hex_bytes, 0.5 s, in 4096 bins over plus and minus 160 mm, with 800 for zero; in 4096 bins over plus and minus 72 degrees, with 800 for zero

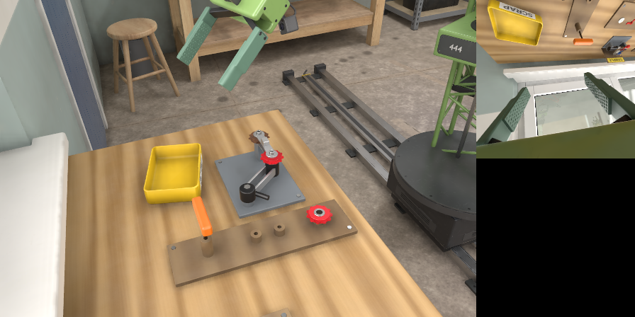R -65 261 575, -60 68 -43, 60 2 -80, 104. Camera 517, -4 60 80, 100 7 0

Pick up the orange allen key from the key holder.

86F41195A77F8B8734000
